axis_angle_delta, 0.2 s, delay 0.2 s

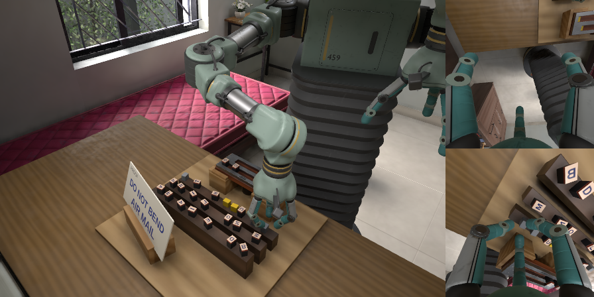R 557 -127 95, 0 0 -100, -29 -96 0, 25, tips 0 -19 147, 18 10 147, -18 10 146. L 462 111 344, 0 0 -100, 0 -100 0, 142, tips 0 82 147, 71 -41 147, -71 -41 147. Base. Camera 1075 -83 659, -78 -24 -58, -30 95 0

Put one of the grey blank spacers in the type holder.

right position: 0.0 0.0 -1.0; gripper: 2.8; thumb: 0.0 -0.3 0.0; index: 0.1 0.1 0.0; middle: -0.1 0.1 0.0
left position: 0.0 0.0 0.0; rotation: 0.88 0.46 -0.12 0.1
base: 0.0 0.0 0.0
